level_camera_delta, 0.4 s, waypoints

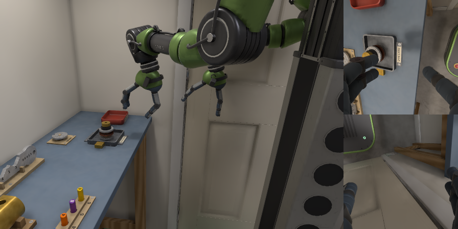R 130 273 835, -34 94 6, -92 -34 17, 126, tips 0 -75 146, 12 74 147, -12 74 147. L -109 265 733, -36 93 8, 91 37 -16, 64, tips 0 41 145, 12 -40 147, -12 -40 147. Base. Camera 385, 2 36 93, 100 -4 0

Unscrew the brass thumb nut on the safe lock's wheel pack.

R499500500500500500500i500500500m500500500 L499500500500500500501t500500500i500500500m500500500 B578488539
